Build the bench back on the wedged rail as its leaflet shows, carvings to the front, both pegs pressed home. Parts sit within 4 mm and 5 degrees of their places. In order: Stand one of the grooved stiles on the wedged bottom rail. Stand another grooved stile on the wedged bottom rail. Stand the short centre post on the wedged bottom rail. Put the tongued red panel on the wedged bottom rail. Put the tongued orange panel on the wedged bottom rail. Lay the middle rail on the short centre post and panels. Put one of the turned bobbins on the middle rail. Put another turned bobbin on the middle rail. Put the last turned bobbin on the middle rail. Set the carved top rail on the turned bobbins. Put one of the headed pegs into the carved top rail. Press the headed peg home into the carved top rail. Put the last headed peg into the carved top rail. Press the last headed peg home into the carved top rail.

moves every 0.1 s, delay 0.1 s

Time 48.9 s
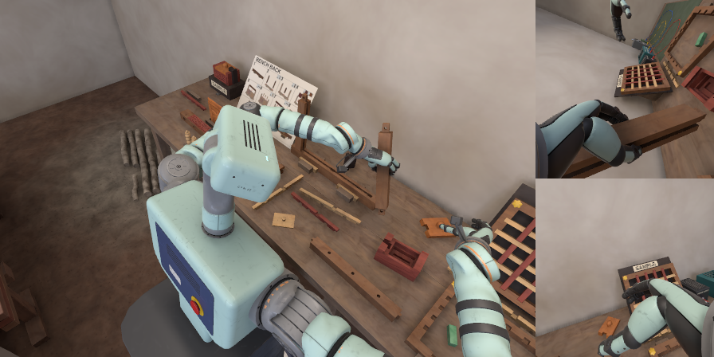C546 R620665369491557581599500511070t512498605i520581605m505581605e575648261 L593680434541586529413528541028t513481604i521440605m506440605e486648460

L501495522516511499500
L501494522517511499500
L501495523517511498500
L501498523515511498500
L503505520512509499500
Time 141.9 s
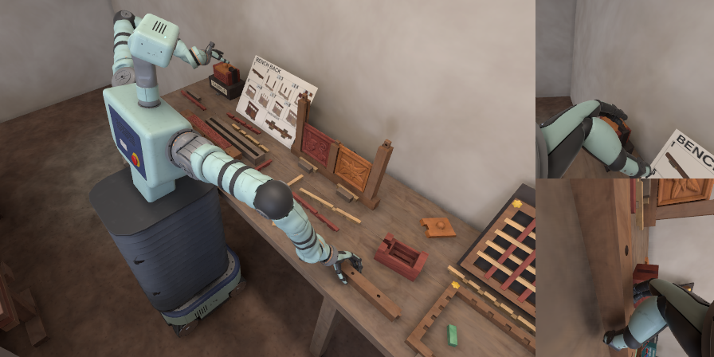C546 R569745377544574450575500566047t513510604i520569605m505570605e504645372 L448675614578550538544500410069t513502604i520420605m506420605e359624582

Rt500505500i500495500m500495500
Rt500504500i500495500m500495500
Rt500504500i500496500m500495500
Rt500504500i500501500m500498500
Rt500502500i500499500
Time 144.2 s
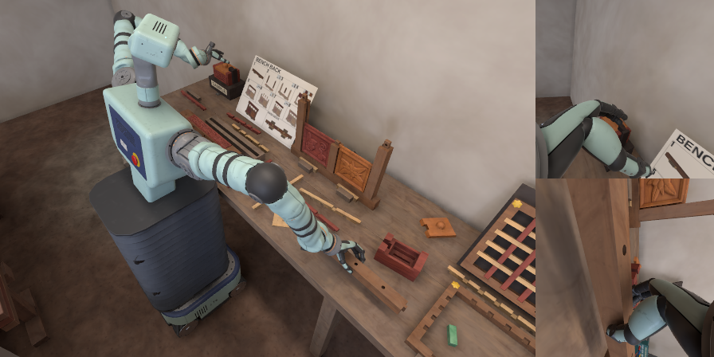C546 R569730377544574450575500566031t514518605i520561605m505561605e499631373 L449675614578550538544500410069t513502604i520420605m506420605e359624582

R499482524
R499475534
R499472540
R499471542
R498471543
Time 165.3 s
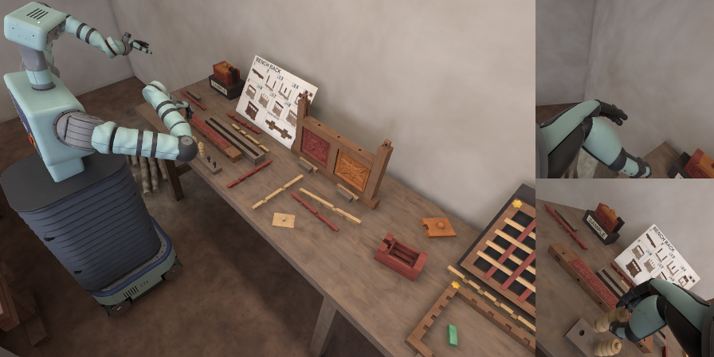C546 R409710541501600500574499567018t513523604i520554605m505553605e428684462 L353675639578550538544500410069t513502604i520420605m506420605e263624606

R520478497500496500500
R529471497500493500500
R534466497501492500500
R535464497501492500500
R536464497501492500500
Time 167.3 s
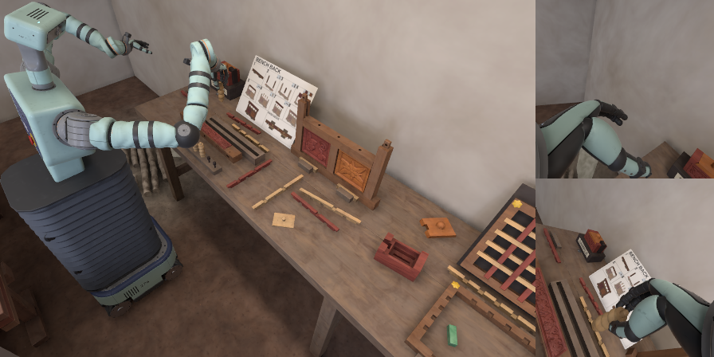C546 R454667539499600501547499588018t514523604i520554605m505553605e434664457 L353675639578550538544500410069t513502604i520420605m506420605e264624606

B513475500
B516468500
B519461500
B523456500
B525451500
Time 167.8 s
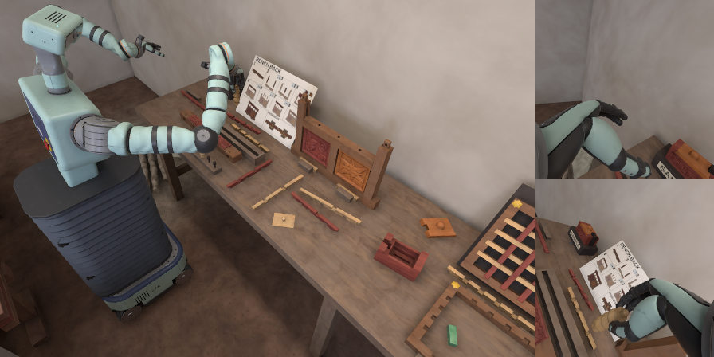C546 R472667532499600501547499588018t514523604i520554605m505553605e450664451 L372675631578550538544500410069t513502604i520420605m506420605e280624600

B527447500
Rt500506499 B529444500
B530441500
B530439500
B531439499
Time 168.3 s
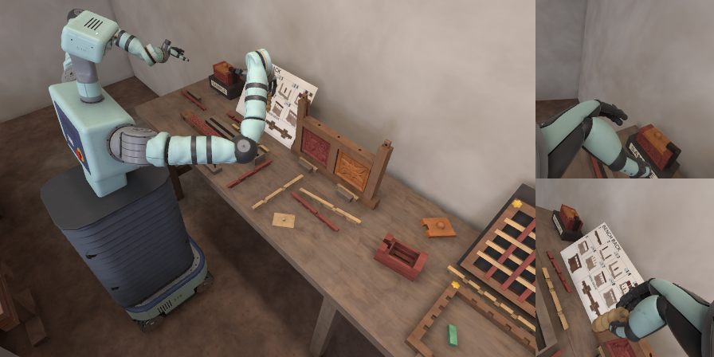C546 R505667519499600501547499588018t513523605i520554605m505553605e481664439 L404675619578550538544500410069t513502604i520420605m506420605e311624587

B531439499
B530440500
B529442500
B527446500
B526450500
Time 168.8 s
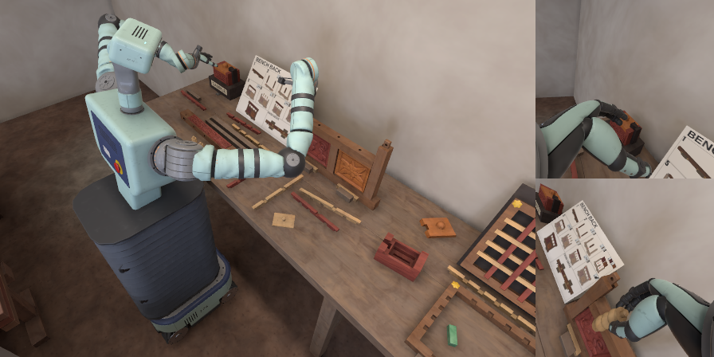C546 R540667505499600502548499588018t513523605i520554605m505553605e516664424 L440675604578550538544500410069t513502604i520420605m506420605e346624573

B523454500
B520459500
B518466500
B514473500
B510479500
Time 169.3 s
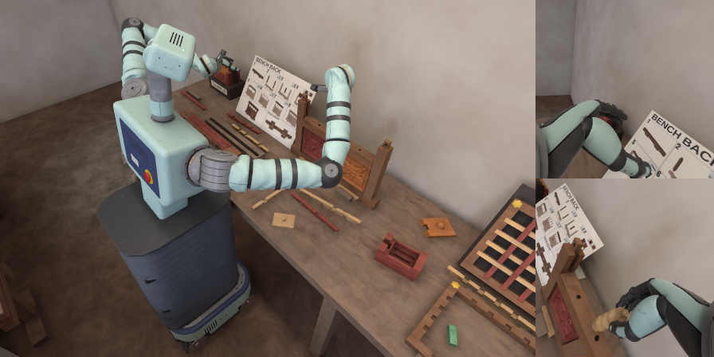C546 R564667495498600502548499588018t513523605i520554605m505553605e541664414 L464675595578550538544500410069t513502604i520420605m506420605e371624563

B507486500
hold
hold
Rt499506498
hold
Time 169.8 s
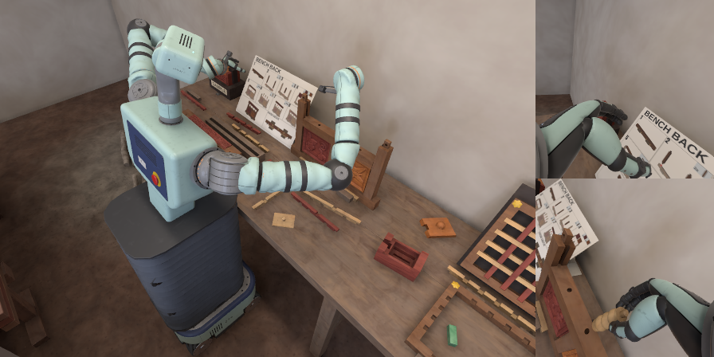C546 R568667494499600502548499588018t513523605i520554605m505553605e548664412 L468675593578550538544500410069t513502604i520420605m506420605e378624561

hold
hold
Rt501504499i499497499m500499499
hold
hold
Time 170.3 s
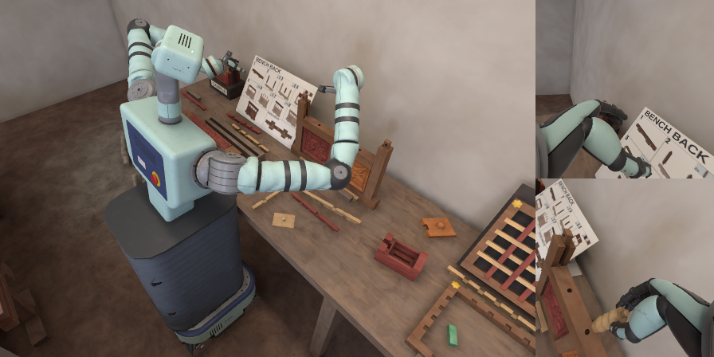C546 R569667494499600501548499588018t512523604i520554605m505553605e548664412 L468675593578550538544500410069t513502604i520420605m506420605e378624561

hold
R499500499
R499502499500500499500
R499505498500500498500
R499507498500500498500t501505499
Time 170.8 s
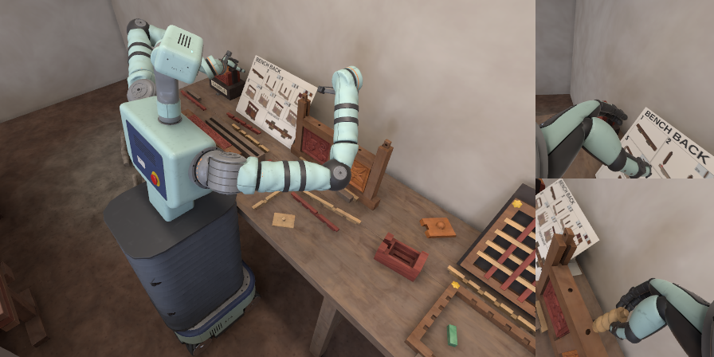C546 R568668494500600501548499588019t512523604i520554605m505553605e548665412 L468675593578550538544500410069t513502604i520420605m506420605e378624561

R499508498500500498500
R499508498500500497500
R498505498
R499503498
Rt501506499m500498500
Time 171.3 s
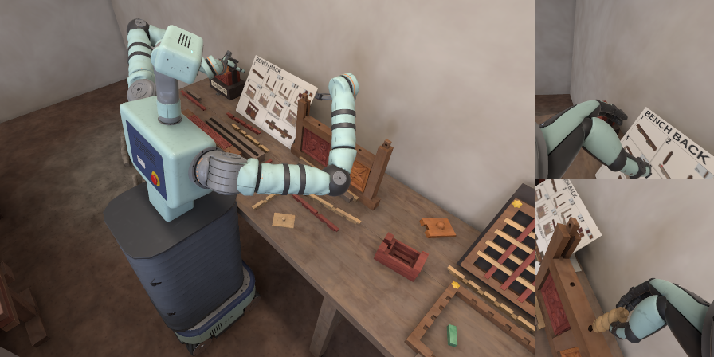C546 R568673493504600501547497588019t512523604i520554605m505553605e548668410 L468675593578550538544500410069t513502604i520420605m506420605e378624561

Ri500496499
hold
Rm500498499
hold
hold
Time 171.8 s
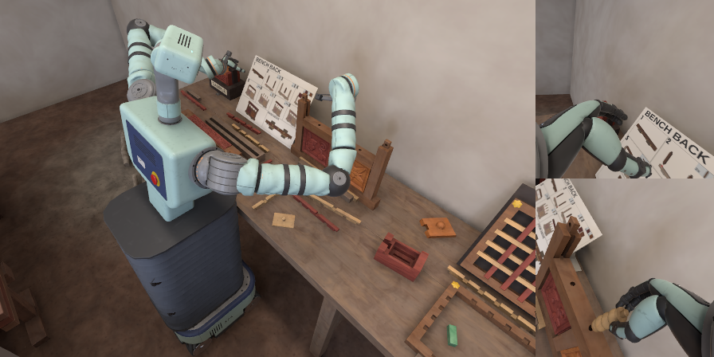C546 R568673493504600501547497588018t513523604i520554605m505553605e547668409 L468675593578550538544500410069t513502604i520420605m506420605e378624561

R499499499
R499500499500500499500
R499502499
R499504499
R499505499
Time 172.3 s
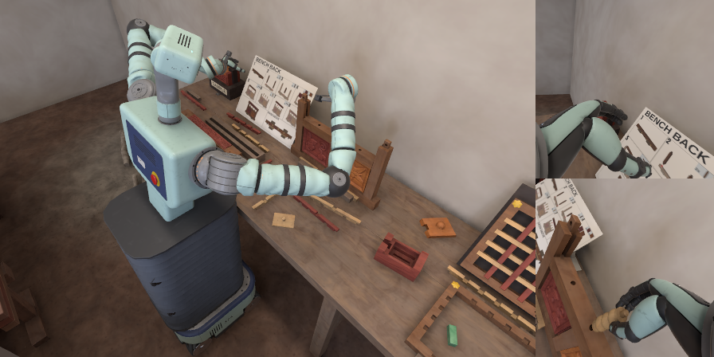C546 R568674493504600501547497588018t513523604i520554605m505553605e547669409 L468675593578550538544500410069t513502604i520420605m506420605e378624561

R499504499
R499503499
R499503500
hold
R499500499
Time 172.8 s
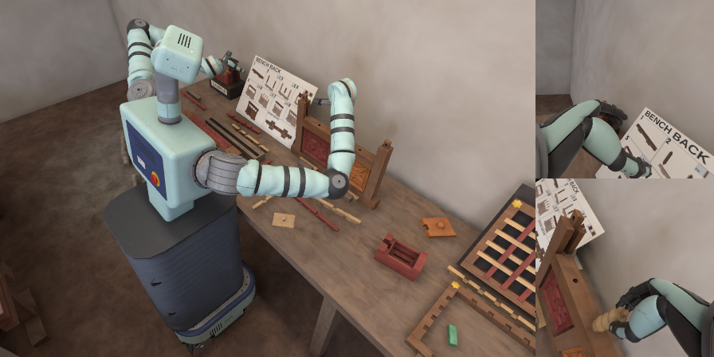C546 R568677493504600501547497588018t513523604i520554605m505553605e547671409 L468675593578550538544500410069t513502604i520420605m506420605e378624561

hold
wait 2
R499499499
R499500499
R499502499
R499502499
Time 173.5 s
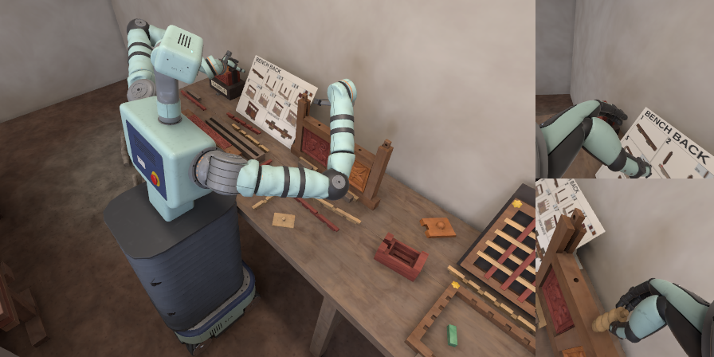C546 R568678493504600501547497588018t513523604i520554605m505553605e547671409 L468675593578550538544500410069t513502604i520420605m506420605e378624561

R500501499
R499500499
hold
hold
hold
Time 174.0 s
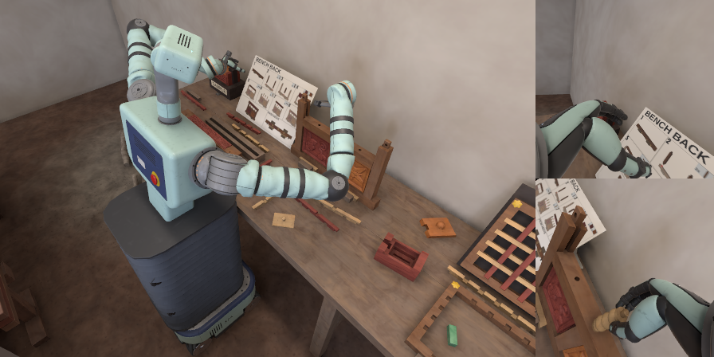C546 R568679493504600501547497588018t513523604i520554605m505553605e547672408 L468675593578550538544500410069t513502604i520420605m506420605e378624561

R500500499t501503500i499498500m500499500
Rt501500500i500499500m500499500
R499499499t500499500i500501500m500501500
Rt500498500i500502500m500502500
Rt500498500i500503500m500503500
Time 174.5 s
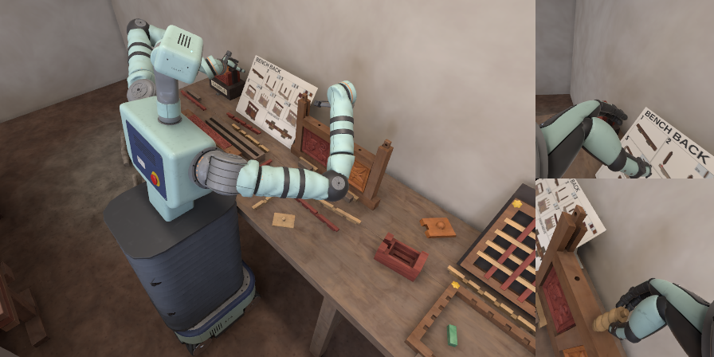C546 R568679493504600501547497588021t513521605i520555606m505554605e547672408 L468675593578550538544500410069t513502604i520420605m506420605e378624561

Rt500497500i500503500m500503500
Rt500494500i500507500m500508500
Rt500496500
hold
Rt500499500
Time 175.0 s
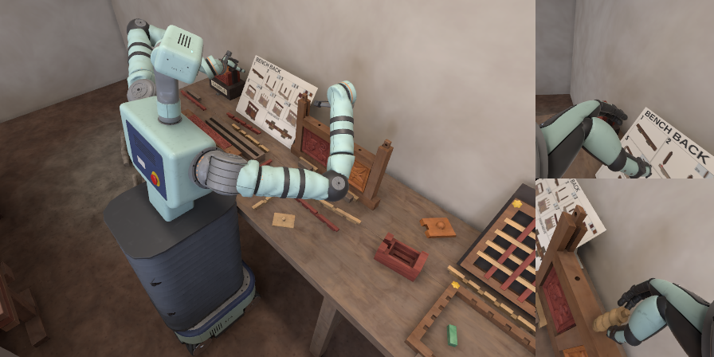C546 R568679493504600501547497588033t513516605i520562606m505562605e547672408 L468675593578550538544500410069t513502604i520420605m506420605e378624561

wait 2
R499497499
R499494499
R499488499
R498482499
R497478499t500496500i500504500m500504500
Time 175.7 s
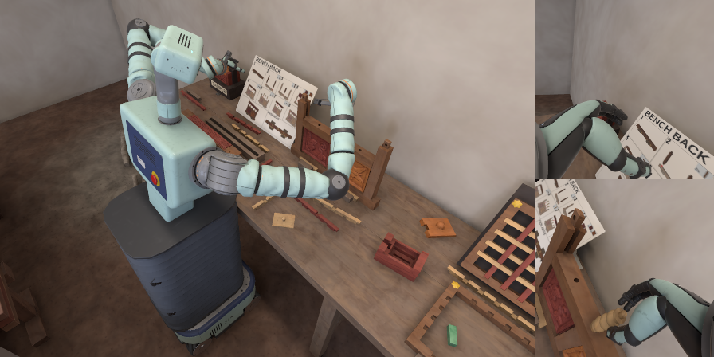C546 R568677493504600501547497588035t512516605i520563606m505563605e547670409 L468675593578550538544500410069t513502604i520420605m506420605e378624561

R497477499
R491482501
R481491504e500498507
R471503508
R462513511
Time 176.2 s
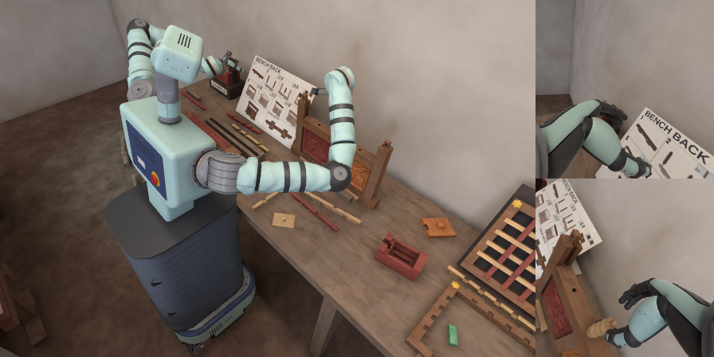C546 R563668494504600501548497588042t512512605i520567606m505567605e548665411 L468675593578550538544500410069t513502604i520420605m506420605e378624561

R456518513500500501500
R454519513
R454519513
R455520513500500502500e496511520
R455520514e494512523
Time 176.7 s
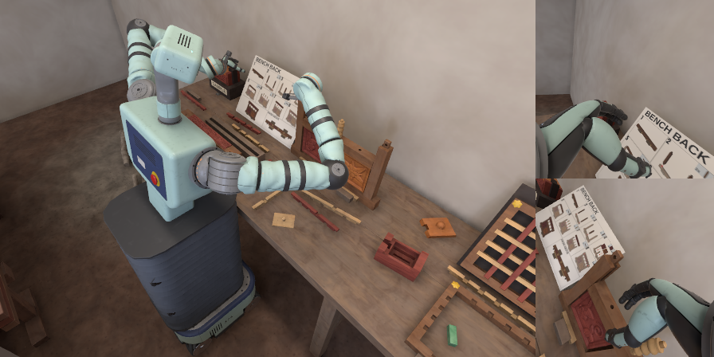C546 R540678501504600501548497588042t512512605i520567606m505567605e547668416 L468675593578550538544500410069t513502604i520420605m506420605e378624561

R455520514e493509524
R455519513500500501500e492508526
R455519512
R455518512500499502500
R457518512
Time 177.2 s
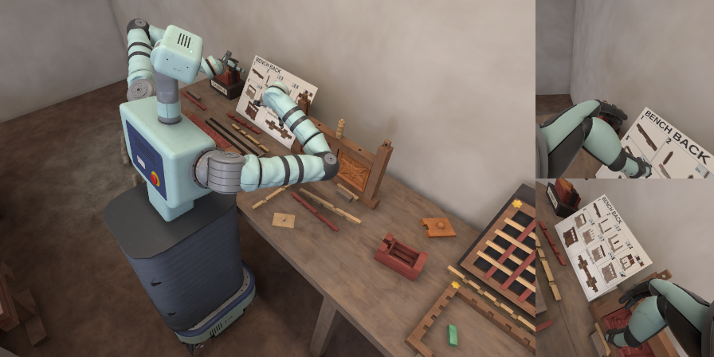C546 R515690508503600501548498588042t512512605i520567606m505567605e543672430 L468675593578550538544500410069t513502604i520420605m506420605e378624561

R465515510500500501500
R477509506
R487504502
R495501500
hold
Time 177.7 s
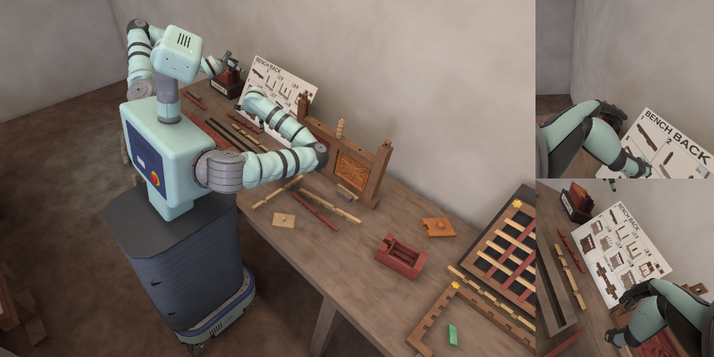C546 R498698513501600500548499588042t512512605i520567606m505567605e537674441 L468675593578550538544500410069t513502604i520420605m506420605e378624561

hold
R500498498
B498502500
B494508500
B487516500
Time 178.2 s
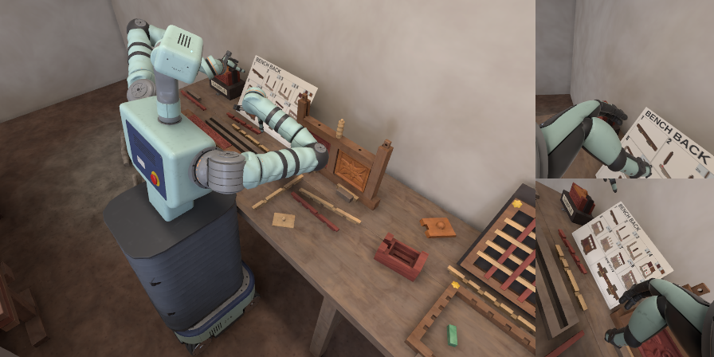C546 R498698513501600501548499588042t512512605i520567606m505567605e537674441 L467675593578550538544500410069t513502604i520420605m506420605e378624561

B480524500
B474531501
B469537501
B464543500
B461547500
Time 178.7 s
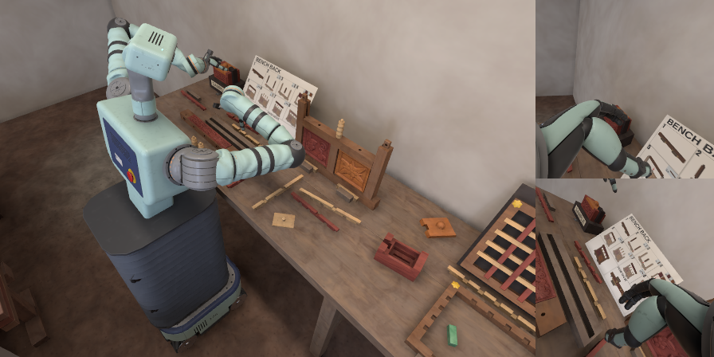C546 R476698517501600501548499588042t512512605i520567606m505567605e518674444 L445675596578550538544500410069t513502604i520420605m506420605e359624564

B460549501
B459550501
B459549501
B460548501
B463544501
